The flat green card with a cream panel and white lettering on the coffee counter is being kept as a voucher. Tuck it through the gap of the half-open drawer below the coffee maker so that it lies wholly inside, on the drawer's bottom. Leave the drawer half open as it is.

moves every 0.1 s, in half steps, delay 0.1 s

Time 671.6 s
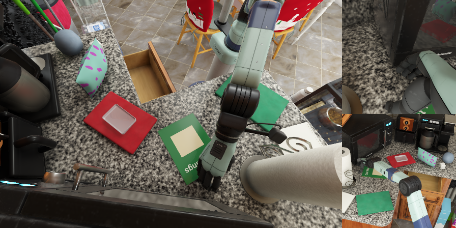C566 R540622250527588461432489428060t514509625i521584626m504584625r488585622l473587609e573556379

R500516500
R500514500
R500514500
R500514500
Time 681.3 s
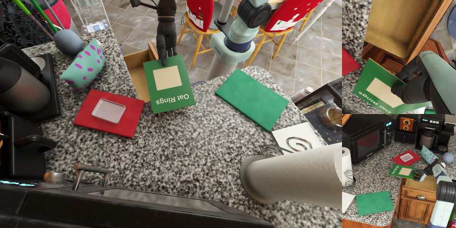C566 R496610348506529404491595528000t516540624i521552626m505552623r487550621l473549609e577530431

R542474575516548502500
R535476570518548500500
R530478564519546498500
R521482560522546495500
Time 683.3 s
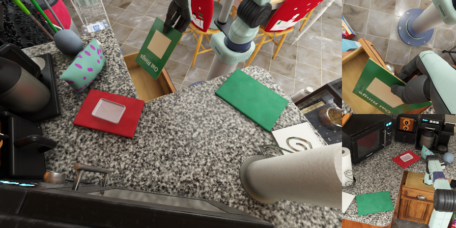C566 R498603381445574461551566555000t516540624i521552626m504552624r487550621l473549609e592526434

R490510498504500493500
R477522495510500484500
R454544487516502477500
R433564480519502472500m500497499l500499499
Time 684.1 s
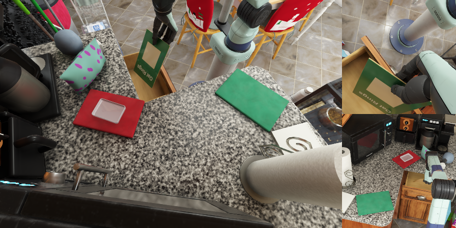C566 R486617378459586470561550561000t516540624i521553626m504552624r487550621l473549608e570534422

R423596470489500514500
R427598471485500521500
R429600471479500528500e468528470
R431602472476500533500e483526457
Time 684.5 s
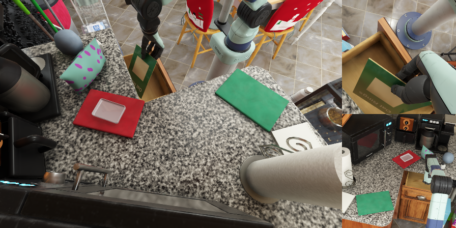C566 R471634372453581466558558558000t516540624i521553626m504552624r487550621l473549608e557543415

R433600472473500539500e492526445
R436600475470500540500t501533483e495528441
R441594478470500542500e490532446
R447588482470500542500e481534457
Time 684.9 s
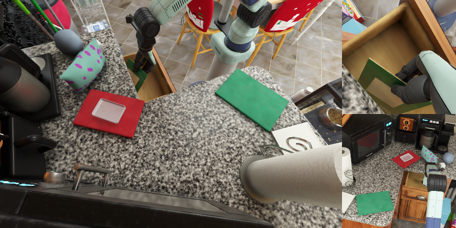C566 R461649368440567456546573550000t516540624i521553626m504552624r487550621l473549608e555546409

R455576483474500539500e476534472
R462564487478502534500
R471548491482502525500
R481534495486500517500
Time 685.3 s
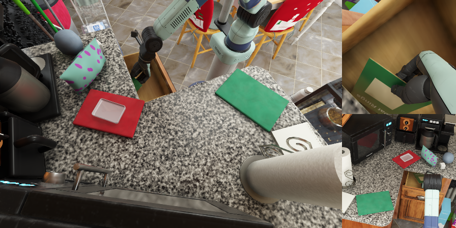C566 R451662364427543447527589536000t516540624i521553626m504552624r487550621l473549608e550553403

R488518497491500510500
hold
hold
hold
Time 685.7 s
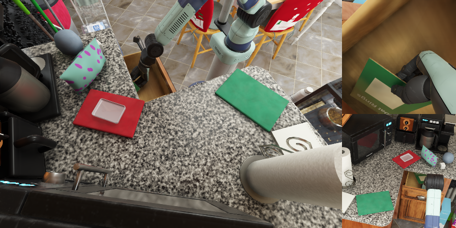C566 R449665363424536446521592532000t516540624i521553626m504552624r487550621l473549608e547554405

R502500500503500495500t500525488i498482492m500498499r501498500
R502500500507502487500t500509497i499494498m500499500r500499500l500499500
R504498501511502478500t500499500i500501500m500501500r500501500l500501500
R504498501515504471500t500497500i500504500m500503500r499504500l500502500
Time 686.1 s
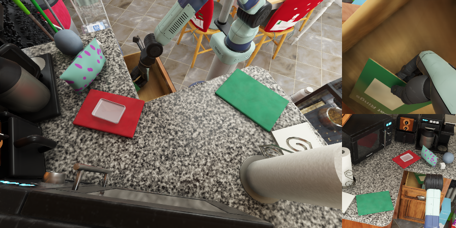C566 R449666363425540447525591533000t516539624i521553626m504552624r487550621l473550609e548555404

R504498501516504465500t500496500i500508501m500506500r500503499l500505500
R506498501519504463500t499484499i500519498m500513500r500518500l500524500
R512498503518504465500t499479499i499518499m500518501l500524500
R519496506517502469500t499485500i500514499m500515501r501514500l500516500
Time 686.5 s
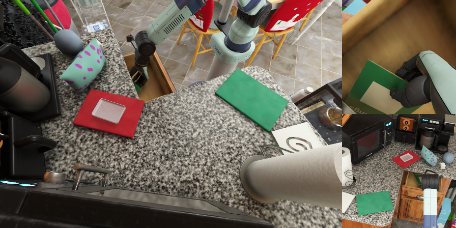C566 R451666364434558453542581541018t515530624i521565626m504561624r487560621l472564610e548557399

R526496510514502475500i500506500m500510501r501510500l500508500
R532498512511500480500i500501500
R534494514509500486500t500501500
R532490514509500488500
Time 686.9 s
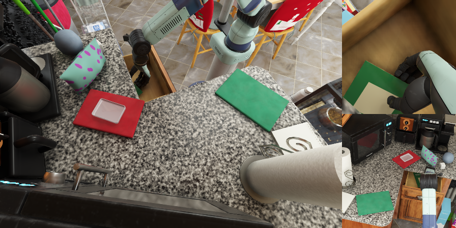C566 R456666366443571459554570547041t515519624i521574626m504574625r488574621l472577609e548559396

R524478510
R517464506506500493500
R513440505
R513418505503500497500
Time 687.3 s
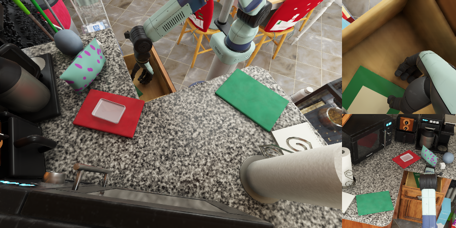C566 R460661367446575461557566549040t515519624i521574626m504574625r488574621l472577609e551556397

R522398509e541450528
R532386514
R541380518
R547380519498500501500
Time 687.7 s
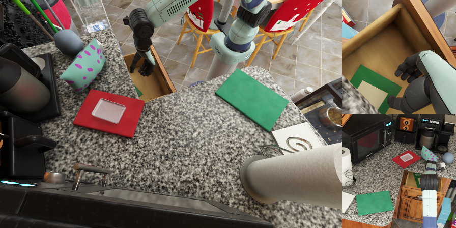C566 R463646369447576462557565550040t515519624i521574626m504574625r488574621l472577609e557550400

R551380520497500503500
R554382523497500505500
R554382525
R554386523497500503500
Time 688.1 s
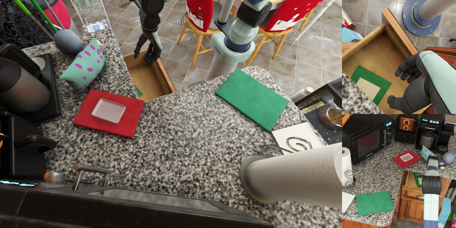C566 R473624373445573460555568548040t515519624i521574626m504574625r488574621l472577609e572537409

R545404519497500503500
R534426514
R521458507e523484526
R509480504
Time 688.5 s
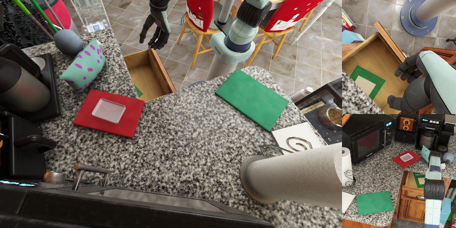C566 R479611376444572459554569548040t515519624i521574626m504574625r488574621l472577609e580533414

hold
hold
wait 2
R496498491499488504500
R491498484498474508500
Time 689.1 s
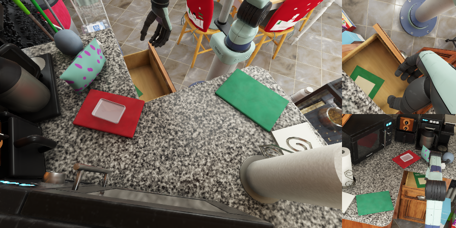C566 R479609376444572459554569548040t515519624i521574626m504574625r488574621l472577609e581532416

R483498467497450514500
R477498458496432518500
R473496449497420522500
R471496446498416524500
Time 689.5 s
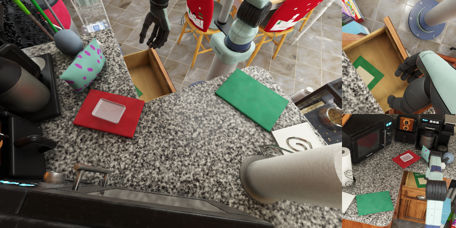C566 R477609370452568444534573559040t515519624i521574626m504574625r488574621l472577609e579532417

R472494444500414529500
R472496442501416529500
R470494442503416533500
R470494442506418534500
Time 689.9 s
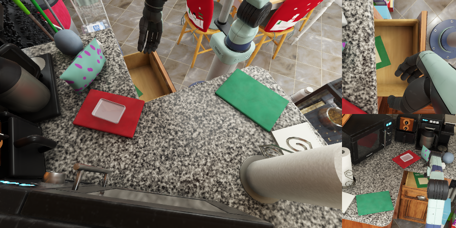C566 R473608360474562426492575565040t515519624i521574626m504574625r488574621l472577609e575533418

R468494441507418539500e463512508
R466494441509420539500
R464496442509420541500
R465494440510422543500
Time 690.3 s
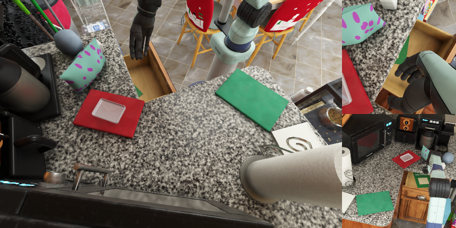C566 R469607351494562422454568557040t515519624i521574626m504574625r488574621l472577609e571534418

R464496442512424546500
R462496442513426548500
R460496441517428551500
R460498441519430552500
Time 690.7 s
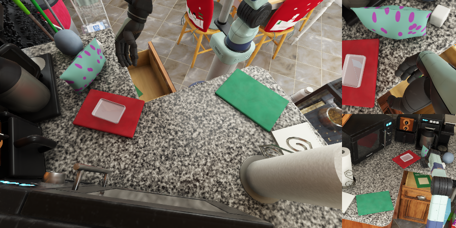C566 R463607341513569429416545529040t515519624i521574626m504574625r488574621l472577609e561539418

R462498442518430554500
R459498445520432556500
R459500445522434556500
R459500447523436559500
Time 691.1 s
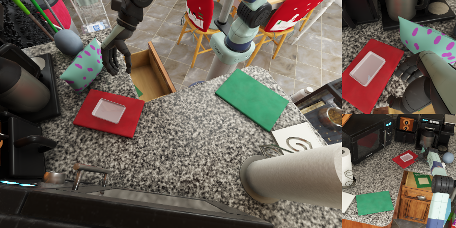C566 R458607333517579442402520499040t515519624i521574626m504574625r488574621l472577609e555543417

R459502447523440561500
R461502448524440563500
R460502450524444563500
R460504450526446566500
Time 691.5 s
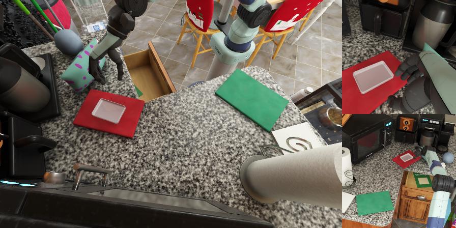C566 R450607324503591460409486461040t515519624i521574626m504574625r488574621l472577609e546550416

R458504451528448566500
R460506452529450568500
R457508453531452571500
R457510453531454571500
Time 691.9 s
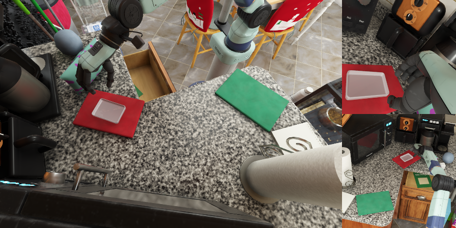C566 R443608318482594471430467436040t515519624i521574626m504574625r488574621l472577609e541556415

R450514449530458573500
R443516446530460573500
R427524442529466568500
R415530443526472557500
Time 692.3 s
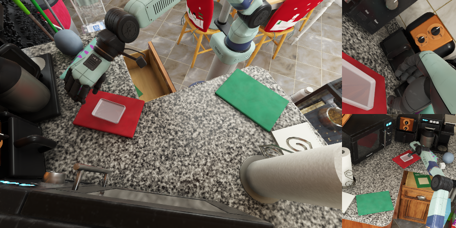C566 R434609310452585479465459416040t515519624i521574626m504574625r488574621l472577609e534565412

R412542461518482539500
R422548484509490523500
R440552502
R457548507
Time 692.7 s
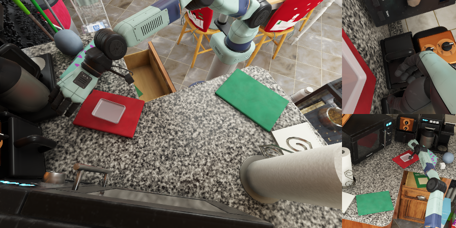C566 R419616303433572481487463408040t515519624i521574626m504574625r488574621l472577609e525588403

R474540506
R487530503
R496518501
hold
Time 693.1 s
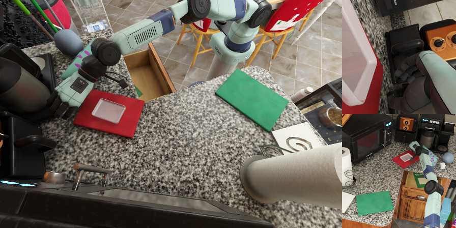C566 R414622304432571481488463408040t515519624i521574626m504574625r488574621l472577609e523594401

hold
hold
R502508499
R507512497
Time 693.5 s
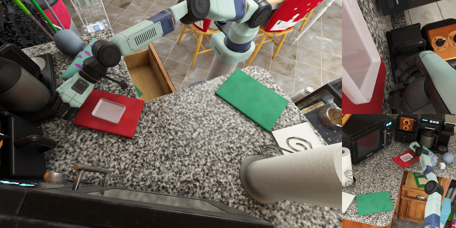C566 R414623304432571481488463408040t515519624i521574626m504574625r488574621l472577609e523594402

R519514496
R532510495
R545506494
R551502491
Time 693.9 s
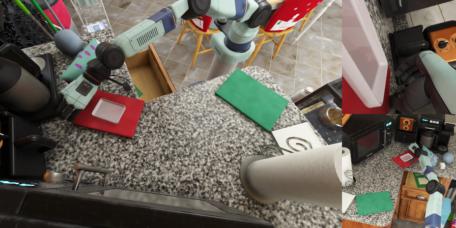C566 R417625303432571481488463408040t514519624i521574626m504574625r488574621l472577609e523591404

R551502491t501500500
R549500493
R543500493
R534498494
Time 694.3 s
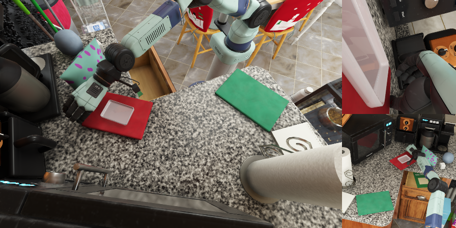C566 R425625302432571481488463408039t514520624i521574626m504574625r488574621l472577609e526582406

R521486497t502499500
R510466500
R511436507
R519410517t499500500
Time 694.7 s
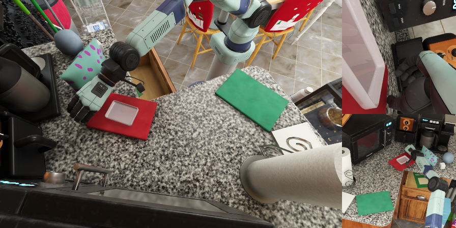C566 R429622301432571481488463408040t516519624i521574626m504574625r488574621l472577609e528577407

R539406534
R558416552
R573436566
R581448574
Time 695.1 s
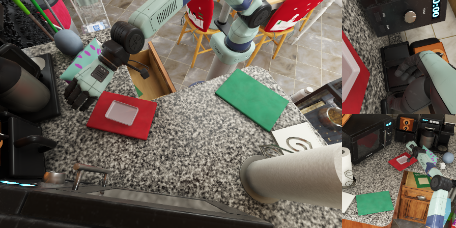C566 R436608307432571480488463408040t515519624i521574626m504574625r488574621l472577609e534565412

R585460577
R589464578
R589466578
R587466578
